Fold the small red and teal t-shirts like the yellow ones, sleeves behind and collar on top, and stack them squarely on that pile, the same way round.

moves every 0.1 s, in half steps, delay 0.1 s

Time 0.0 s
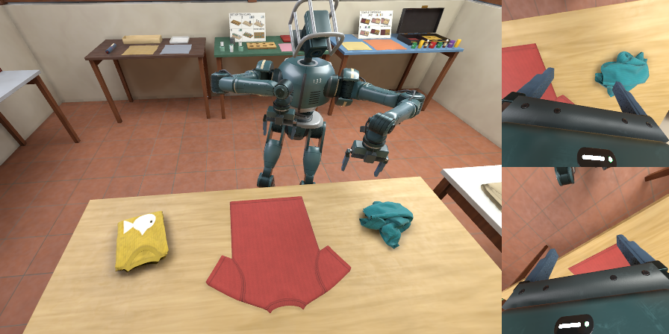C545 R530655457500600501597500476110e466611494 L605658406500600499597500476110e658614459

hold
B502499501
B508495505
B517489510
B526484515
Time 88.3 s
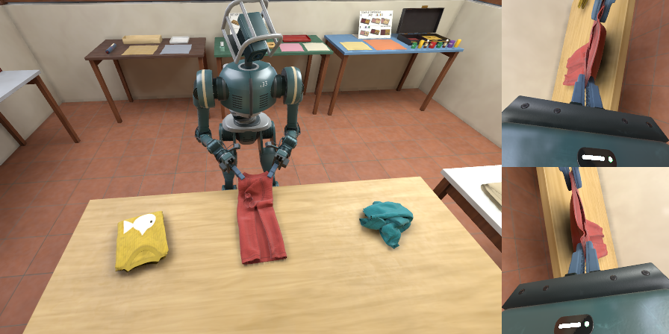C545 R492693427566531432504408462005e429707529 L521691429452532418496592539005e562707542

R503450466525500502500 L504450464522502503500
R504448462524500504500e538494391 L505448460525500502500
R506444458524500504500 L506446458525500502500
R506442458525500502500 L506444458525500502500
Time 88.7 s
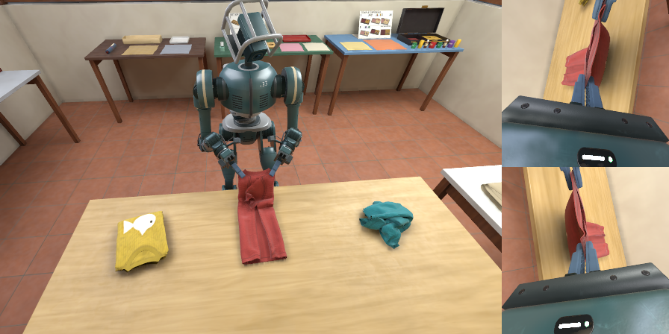C545 R493680418565546439507417444005e438706502 L523678419451546426493582556005e560706513

R505442460524500504500 L505442460522500503500e491460389
R504442464522500503500 L504440462521500502500e500452397
R505440467521500502500e497444400 L504440464521500502500e528442403
R506440468519498503500e471436402 L505442467521500502500e545434413
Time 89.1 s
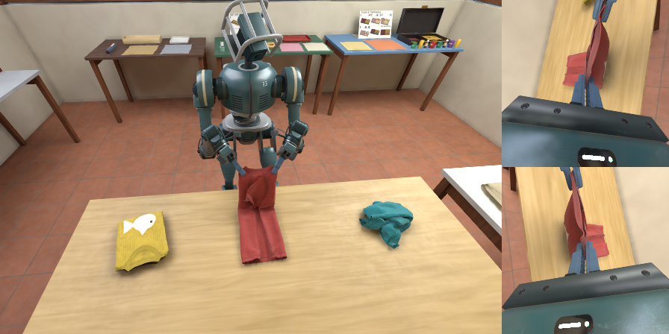C545 R494667410564557448508428431005e441696478 L523665411450557435492572569005e561695490

R504440469518500502500e466430410 L505442470518500502500e548430424
R503438471516500501500e469426420 L504440472518500502500e547426433
R503438473516500501500e471422428 L504438472516500501500e543420438
R503438473515500503500e473418435 L504438472515500503500e541416445
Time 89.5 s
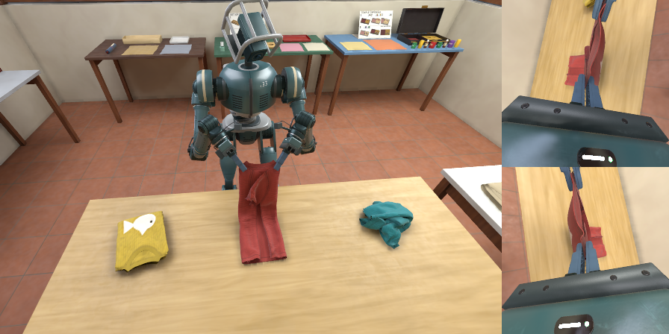C545 R495654403563565457509439422005e434680460 L524652404449565443491561579005e571678474

R503436473515500503500e475414443 L504438472515500503500e535414454
R505434474516500501500e478412450 L504436472515500503500e523414458
R504434476514500500500e481410459 L503434473513500502500e514416464
R502434475512498500500e484410466 L504434476513500502500e508416469
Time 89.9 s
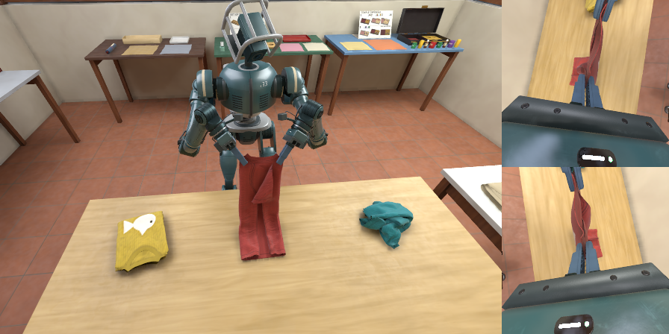C545 R496640397562570465510449415005e430660449 L525638398448570451490552585005e577659464

R502438479511498502500e496420473 L504438479511500502500e506422476
R500462488e503454485 L502462487506500502500e502452487
R502486497 Le502484497
hold
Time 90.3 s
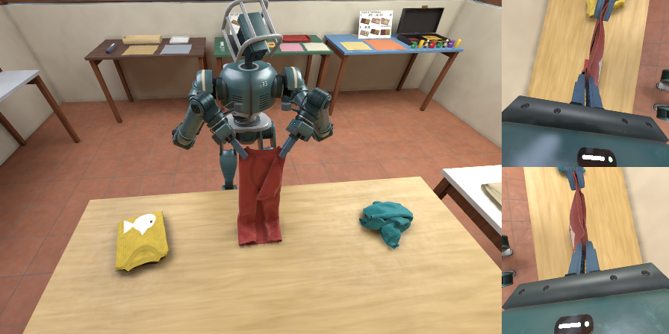C545 R496631394561573469511453412005e429649445 L525629395447573456490547588005e578648461

hold
R500502500501502498500
hold
R500500500500500500500
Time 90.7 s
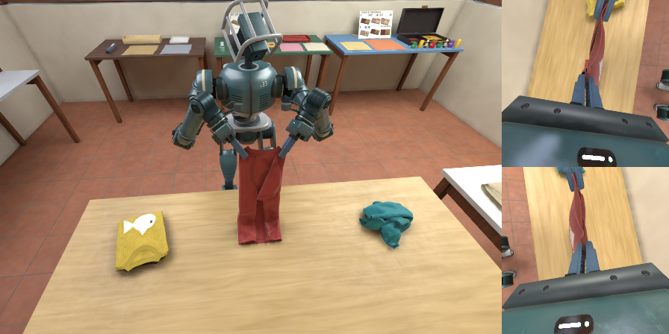C545 R496631394561572468510453412005e429649445 L525630395447572455490547588005e578648461

L501500498
hold
hold
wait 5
R499482504503496499500e493478496 L500480507503496499500e508480498
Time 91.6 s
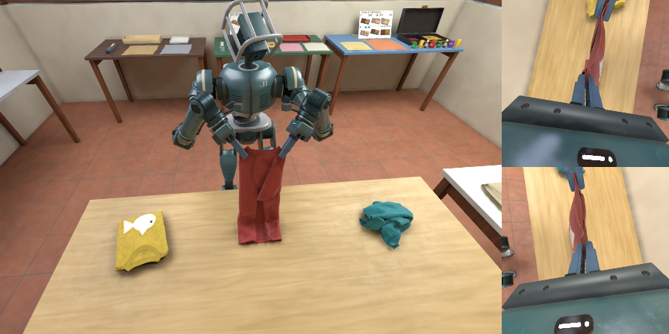C545 R496631394561572468510453412005e429649445 L525630395447572455490547588005e578648461

R500462507504492501500e488454492 L500462514504492501500e517460497
R499452509504492501500e488444492 L500454519506490502500e518454498
R499456509506492502500e492446495 L498456518506492502500e516452498
R499458509506492502500e501452496 L499456516506492502500e513452499
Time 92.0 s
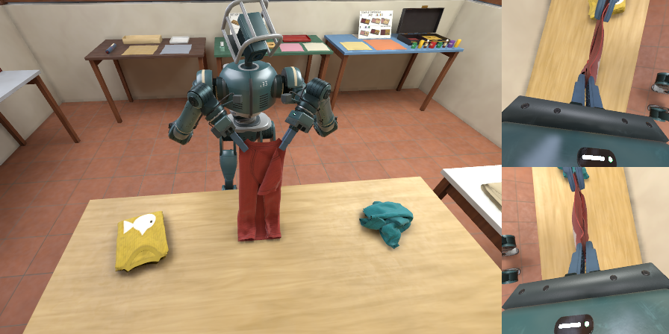C545 R496623396563574474515456411005e428641444 L525622398450574455485544589005e581642461

R501456510506492502500e502452497 L499456516506492502500e513448502
R501456510504490501500e498446499 L498456518506492502500e513450502
R499454509504490501500e497444501 L498456518504492501500e511448505
R500456507506492502500e498446503 L496456517504492501500e509450508
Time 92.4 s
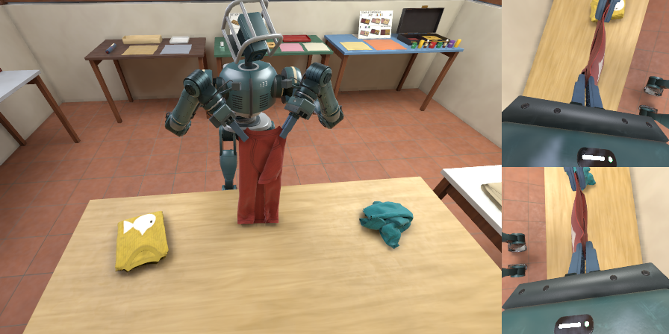C545 R496614398563575482522460411005e427630443 L525612402452575455479540589005e584631461

R502456508506492502500 L499456516506492502500e507448507
R501456510504492501500 L499456516506492502500e501452506
R501456510504492501500e509448508 L499456516506492502500e499456504
R499458509506492502500e507440512 L496456517505492503500e500454507
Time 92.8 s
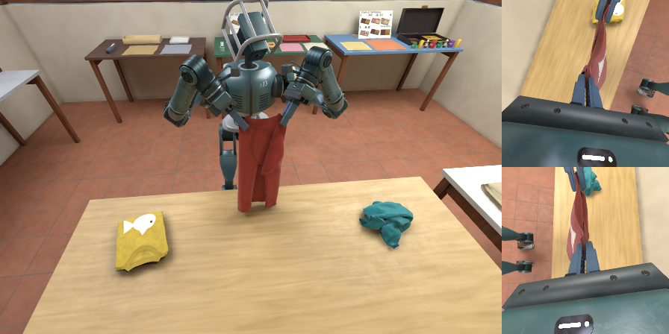C545 R496603400564577490528465411005e429616444 L524601406454577456472535589005e585617463

R499456509506492502500e513442513 L496456517505492503500e501450513
R502456511503492502500e520446513 L499456516504492501500e501448513
R502460508503492502500 L499458516504492501500e495458511
R499476504 L498474511503494502500
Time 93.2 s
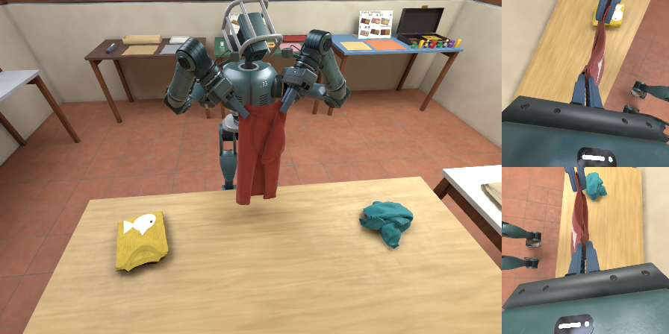C545 R496594401563578496533468411005e432606446 L524593409456578456467532589005e585609465

R500492500
hold
hold
hold
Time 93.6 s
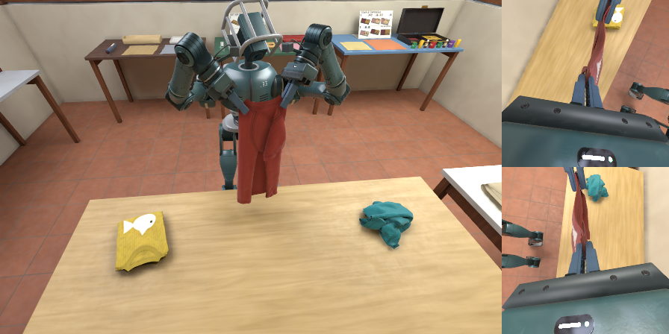C545 R496592402563578497535469412005e434603447 L524591410456578456465530589005e584606466

hold
B501499500
B502497500
R500500500 B504494500
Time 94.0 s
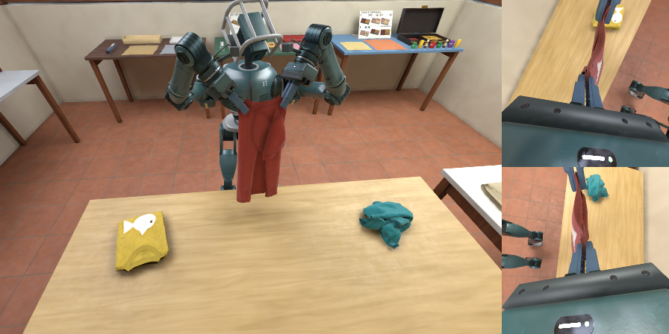C545 R496592401563578497535469412005e434603447 L523591410456578456465531589005e584606465

B505491500
B506488500
B508485500
B510483500
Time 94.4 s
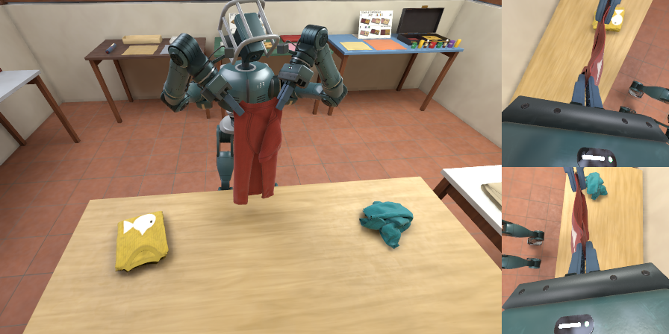C545 R491592398563578497535469412005e429603444 L519591407456578456465531589005e579606462

B511480500
B512477500
B514475500
B515473500
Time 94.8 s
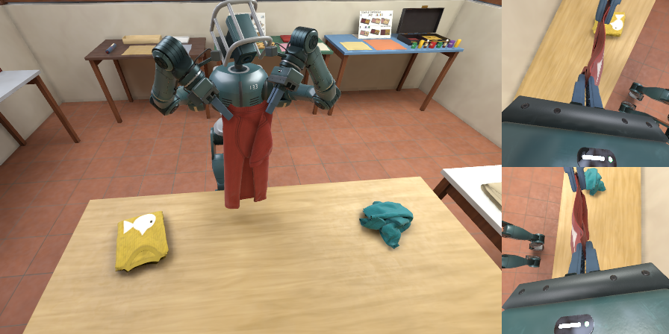C545 R482592392563578497535469412005e419603437 L509591400456578456465531589005e570606455

B516471500
B517469501
B518467501
B519466500
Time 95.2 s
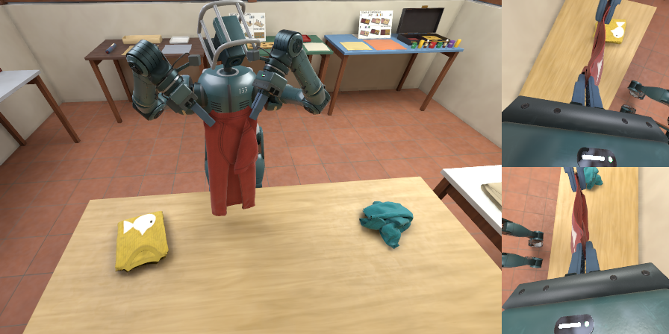C545 R470592382563578497535469412005e407603428 L497591391456578456465531589005e557606447

B520465500
B520464500
B521462500
B521461500
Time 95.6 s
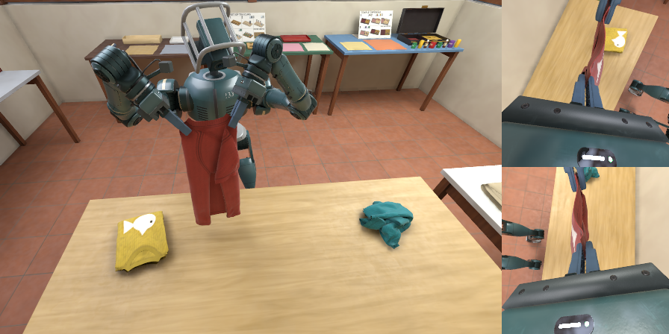C545 R455592372563578497535469412005e392603417 L482591380456578456465531589005e542606436

B522461500
B522461500
B521461500
B521461500
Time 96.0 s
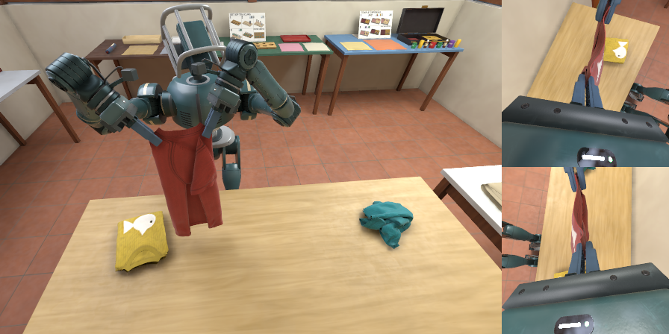C545 R441592361563578497535469412005e380603409 L468591370456578456465531589005e530606427

B521462500
B521463501
B521463501
B520464500
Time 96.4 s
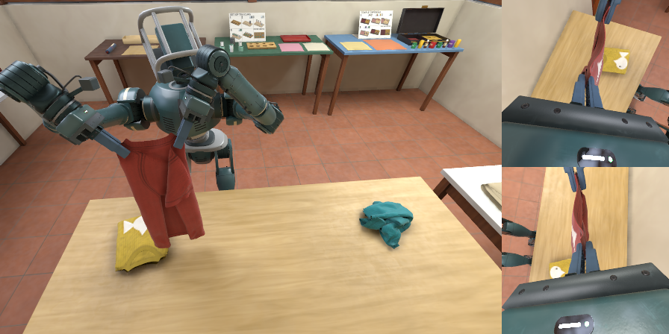C545 R425592350563578497535469412005e364603397 L452591359456578456465531589005e515606416

B519465500
B518467500
B517469500
B516471500
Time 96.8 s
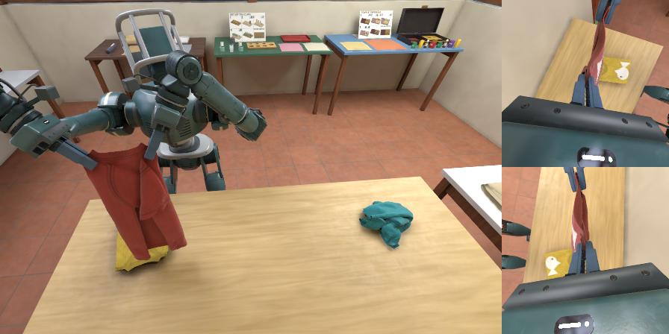C545 R409592339563578497535469412005e347603385 L437591348456578456465531589005e497606404

B515473500
B514475500
B513477500
B511480500
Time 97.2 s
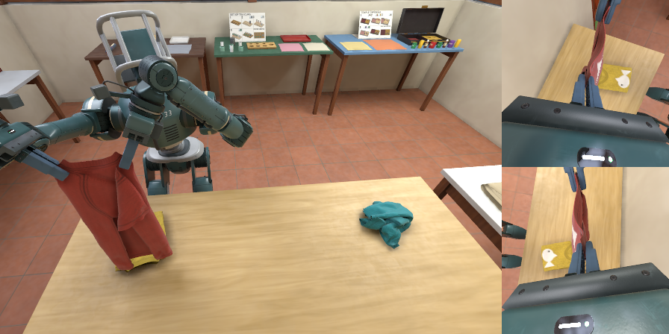C545 R400592332563578497535469412005e339603379 L427591341456578456465531589005e489606398

B510482500
L502498501 B508485500
B507488500
B505491500
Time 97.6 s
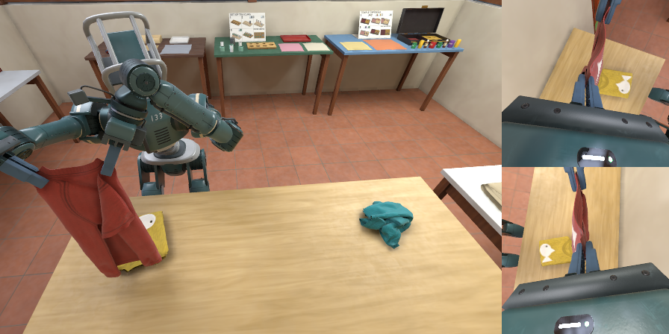C545 R393592327563578497535469412005e330603373 L420591336456578456465530589005e480606391

B504493500
hold
hold
hold
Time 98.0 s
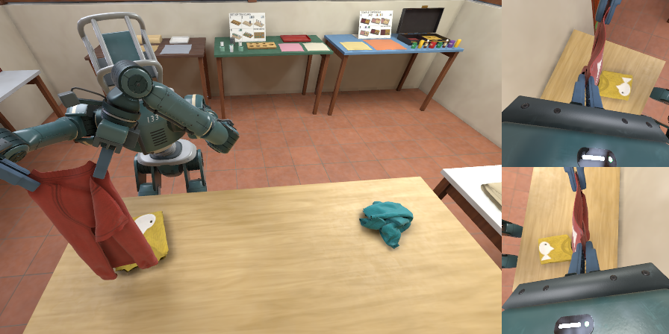C545 R391592326563578497535469412005e328603371 L418591334456578456465531589005e479606390

hold
hold
hold
hold
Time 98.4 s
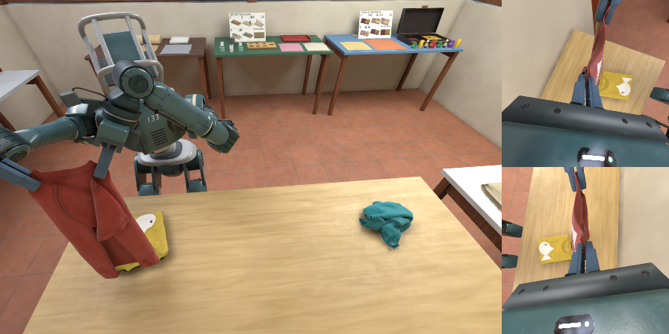C545 R391592326563578497535469412005e328603372 L418591335456578456465531589005e479606390

hold
hold
hold
hold
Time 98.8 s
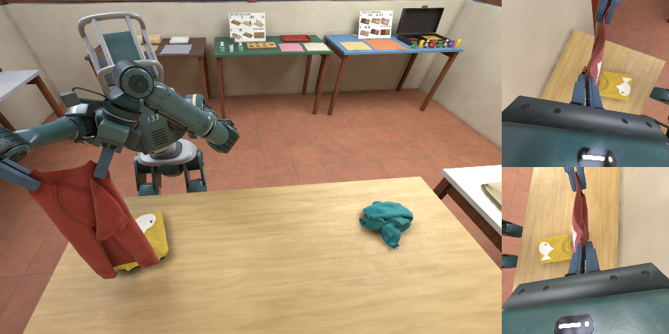C545 R391592326563578497535469412005e328603372 L418591335456578456465531589005e479606390

hold
hold
hold
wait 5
R500506507 L501506510
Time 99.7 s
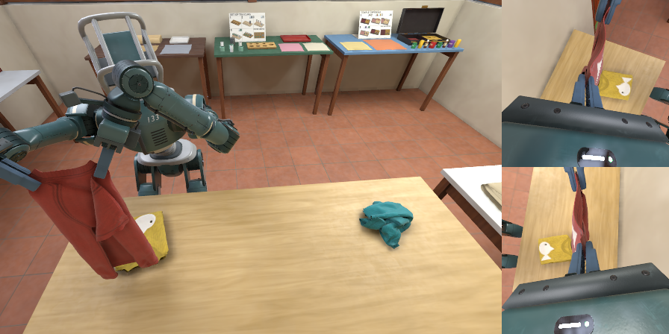C545 R391592326563578497535469412005e328603372 L418591335456578456465531589005e479606390

R501512517 L503514521e523508508
R501516520e473516497 L503516524e528506511
R501516520e471512500 L501516520e526504512
R497518519 L500516519
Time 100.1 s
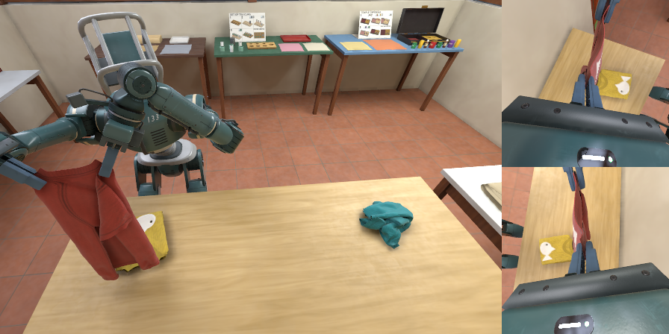C545 R392595329563578497535469412005e323606371 L419594339456578455465531588005e484608392

R498518518 L500516519
R499516516 L498518518
R499518516 L499518516
R497518515 L498518513
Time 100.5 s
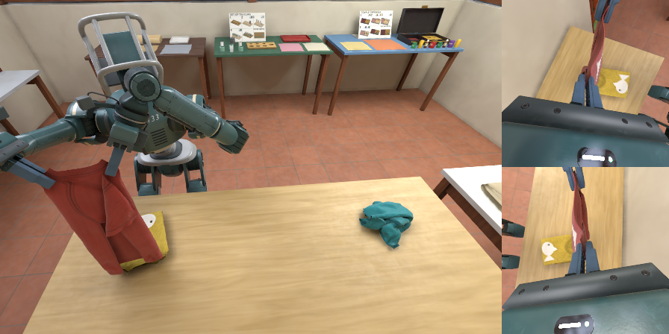C545 R391599333563578497535469412005e319611370 L418597342456578455465531588005e487610393

R496518514 L497518512
R494518513 L494518513
R494520513 L493518514
R491520518 L492520519
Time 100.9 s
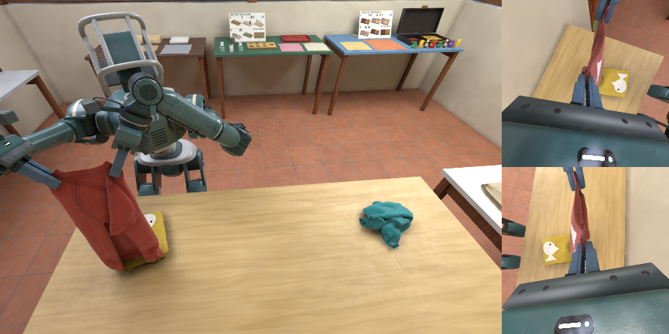C545 R390603336563578497535469412005e315615370 L418602345456578456465531589005e489613394

R488518526 L491520525
R486520532 L488520533
R486522536 L485520538
R485524538 L485522538
